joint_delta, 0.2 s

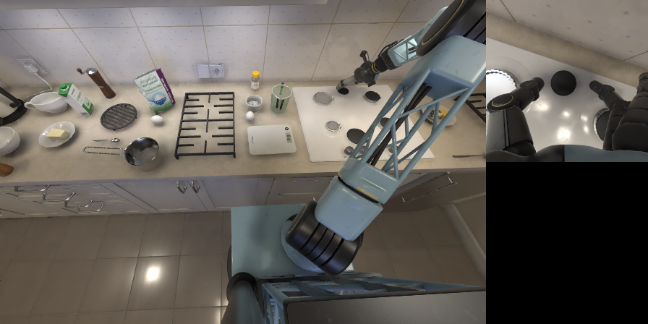R joints 40 46 8 82 -152 -33 -162, 840 -427 56, 51 7 -86, 24 -97 6, 87, tips 0 -56 176, 30 124 157, 0 54 178, -30 125 157. Torso joints 485. Base. Camera 6 200 712, 49 -2 -87, -5 -100 0

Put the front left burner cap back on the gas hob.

R497500500501502501503499t500500500m500500500r500500500 B500500500
